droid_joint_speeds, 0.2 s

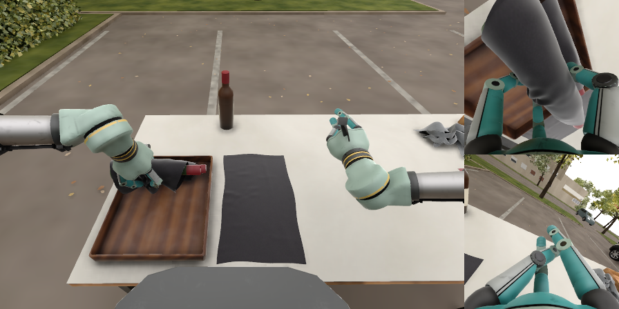R joints 90 56 -122 122 -4 -85 -126, 616 -286 1030, 100 1 0, 1 -100 0, 30, tips 0 34 129, 13 12 156, -15 8 156. L joints 100 50 -110 120 -133 84 51, 495 237 919, 30 1 -95, 95 1 30, 52, tips 0 50 147, 17 -21 144, -16 -20 144. Torso joints 359. Base. Head 0 45. Camera 108 0 1396, 70 0 -71, 0 -100 0

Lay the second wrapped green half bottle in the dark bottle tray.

[0.00, 0.00, 0.00, 0.00, 0.00, 0.00, 0.00, 0.79, 0.000, 0.000, 0.000, 0.000, 0.000, 0.000, 0.000, 0.000, 0.000, -0.17, 0.00, -0.04, 0.03, -0.20, -0.09, 0.14, 0.73, 0.000, 0.000, 0.000, 0.000, 0.000, 0.000, 0.000, 0.000, 0.000, 0.000, 0.000, 0.000, 0.00, 0.00, 0.00]
